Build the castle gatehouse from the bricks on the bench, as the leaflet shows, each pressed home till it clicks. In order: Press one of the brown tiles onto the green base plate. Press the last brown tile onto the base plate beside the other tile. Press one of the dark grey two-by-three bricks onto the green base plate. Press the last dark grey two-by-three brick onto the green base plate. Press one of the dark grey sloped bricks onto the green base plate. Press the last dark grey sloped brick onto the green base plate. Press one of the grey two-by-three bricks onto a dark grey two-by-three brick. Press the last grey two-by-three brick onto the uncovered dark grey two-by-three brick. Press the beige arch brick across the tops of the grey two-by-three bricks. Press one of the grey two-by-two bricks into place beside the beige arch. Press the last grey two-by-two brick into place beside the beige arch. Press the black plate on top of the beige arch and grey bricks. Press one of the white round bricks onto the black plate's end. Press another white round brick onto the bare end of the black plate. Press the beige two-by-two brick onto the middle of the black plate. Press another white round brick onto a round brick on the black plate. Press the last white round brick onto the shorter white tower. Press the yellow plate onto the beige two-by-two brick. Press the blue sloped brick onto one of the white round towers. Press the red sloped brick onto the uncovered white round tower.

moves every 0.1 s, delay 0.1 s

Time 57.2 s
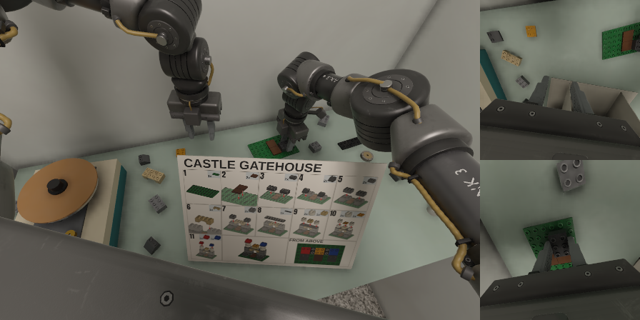C555 R541652372500600500536500407030e558561317 L475610347500600500600500490042e419517342

R500509500
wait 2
R501504500
R500500500500500500512
R500499500
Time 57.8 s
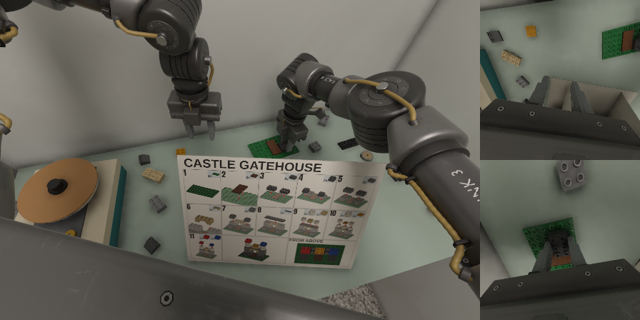C555 R541652372500600500536500407030e559561317 L475610347500600500600500490042e419517341

hold
hold
R500499499
hold
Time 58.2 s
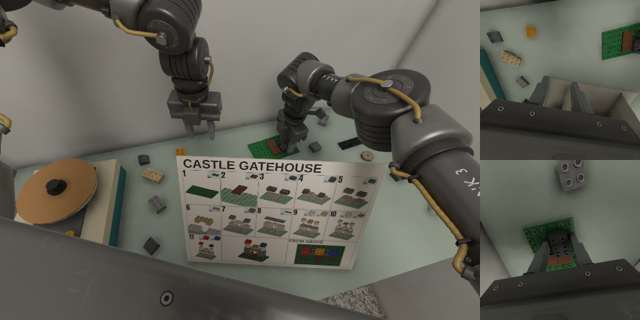C555 R541652371500600500536500407042e559560316 L475610347500600500600500490042e419516341

hold
R500495500 L495495498
R501489499 L488488495500499500500
R505480498 L477477490500497500500
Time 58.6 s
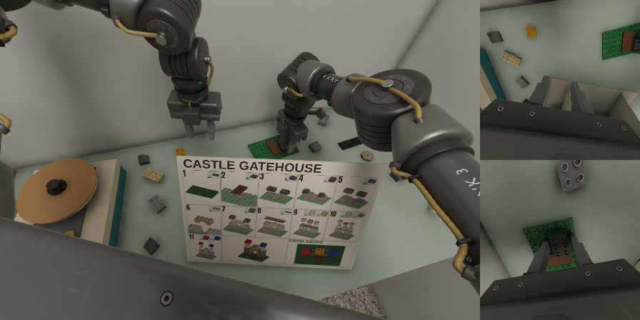C555 R541651371500600500536500407042e560559316 L474609346500600500600500490042e417515340

R511476496500500500503 L467469486500496500500
R523480492 L461463484500495500500e458476474
R536488488 L459461484500494500500e458469466
R548495485 L459460483500494500500e459471462
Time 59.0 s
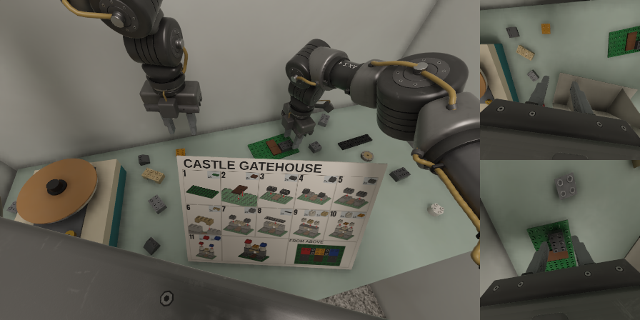C555 R547643369500600500536500407045e574552316 L462597342501600500600499496042e402506331

R554499484 L459460482500494501500e458476460
R555501482 L459461483500495501500e462476457
R554501482500500500504 L461464485499495501500e466480459
R554500482 L470472488499496500500e474488468
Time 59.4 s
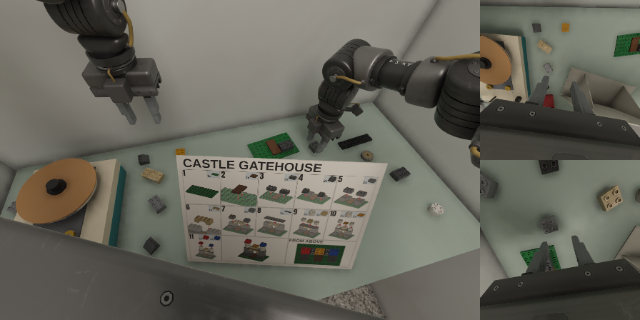C555 R567642363500600500536500407045e595550311 L445581335500600501600500504042e386497315

R555500483500500500505 L480482491
R556501483 L490491496
R556501483
R555501483
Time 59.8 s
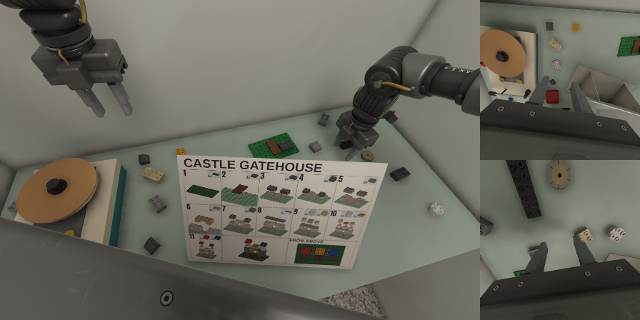C555 R588642356500600501536501407050e613549303 L438575333501600500600499506042e381496309

R555501483499500500503
R554501482 L500499500
R555500482e529495478
R553501483e526495479
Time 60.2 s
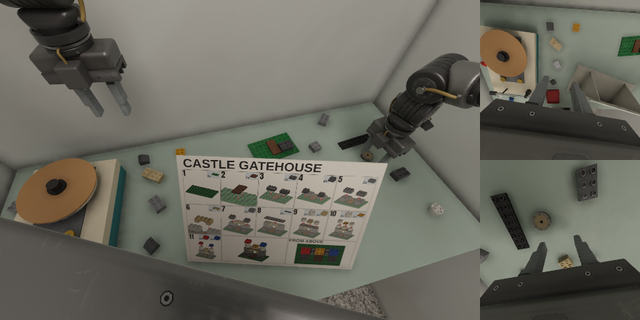C555 R610643348500600500536500407053e625548294 L438575333500600500600500506042e381496309

R549502484
R538506488
R527509492500500500503
R513510496
